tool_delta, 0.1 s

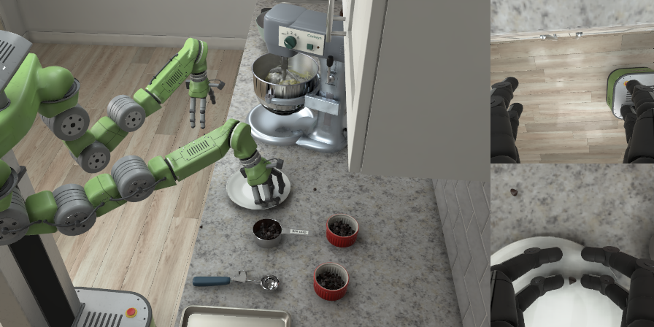R 58 1120 1112, 45 88 -14, -30 0 -95, 19, tips 19 -18 131, 18 18 131, -18 17 131, -18 -18 131. L -186 1105 1547, 3 100 1, -21 2 -98, 126, tips 18 74 147, 18 -74 147, -18 -74 147, -18 74 147. Camera 1136, -2 66 75, 100 3 0

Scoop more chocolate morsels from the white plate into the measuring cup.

R499500502500500500499t500500500i500500500m500500500r500500500 L500500500
